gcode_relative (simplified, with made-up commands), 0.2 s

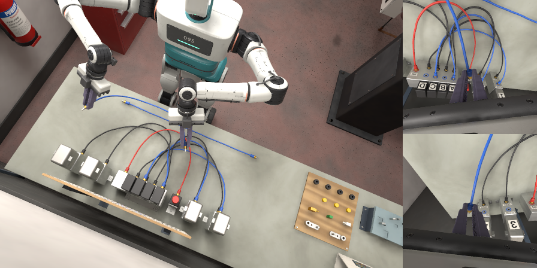R 540 -272 224, 44 -20 -87, 40 92 -1, 12. L 535 154 224, 44 21 -88, -42 91 1, 12. Base. Camera 826 212 1241, -33 -1 -94, -37 92 12

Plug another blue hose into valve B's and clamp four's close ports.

T1 G91 G1 X29.9 Y5.7 Z-5.2 A0.0 B0.2 C7.9 S0.4
T2 G91 G1 X30.6 Y-30.4 Z-3.9 A0.2 B-0.3 C-8.3 S0.0
